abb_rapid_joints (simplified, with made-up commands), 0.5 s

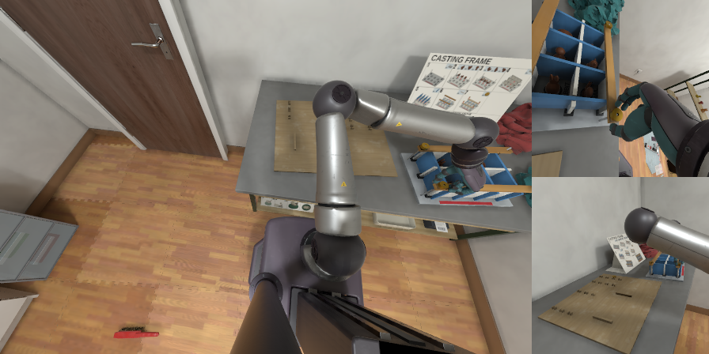R joints -9 66 -90 103 52 51 25, 334 -405 122, 0 2 -100, -38 -93 -2, 35, tips 15 22 125, 24 71 125, 6 72 125, -10 41 63, -22 40 56. Torso joints 607. Base. Camera 4 162 671, 44 6 -90, 14 -99 0
MoveAbsJ [-8.7,66.0,-89.7,102.6,52.1,51.4,25.0], v10, fine, tool0;
g_MoveTo 34.8;
Set_thumb [15.1,21.6,124.5];
Set_index [23.9,71.2,125.3];
Set_middle [5.8,71.6,125.1];
Set_ring [-9.6,40.5,62.9];
Set_little [-21.7,39.8,56.2];
Set_torso [606.8];
Set_base [0.0,0.0,0.0];

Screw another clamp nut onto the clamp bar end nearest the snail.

MoveAbsJ [11.2,29.6,-58.9,111.6,68.8,28.5,-58.8], v300, fine, tool0;
g_MoveTo 34.6;
Set_thumb [14.9,21.9,124.6];
Set_index [24.0,70.7,125.2];
Set_middle [5.8,71.1,125.1];
Set_ring [-9.6,40.1,66.0];
Set_little [-21.7,40.0,58.8];
Set_base [0.0,-0.1,0.0];
